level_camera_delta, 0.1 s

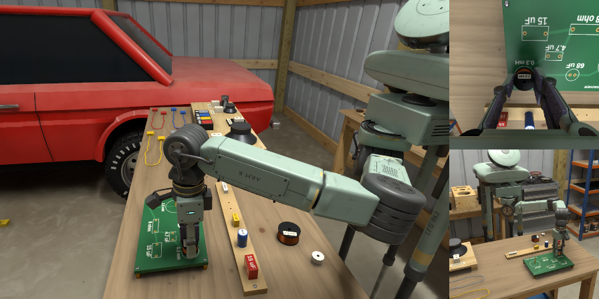R -65 455 445, 0 100 0, -19 0 98, 36. Base. Camera 512, 1 44 90, 100 -3 0

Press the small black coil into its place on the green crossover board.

R500509500500500500491 B500500500
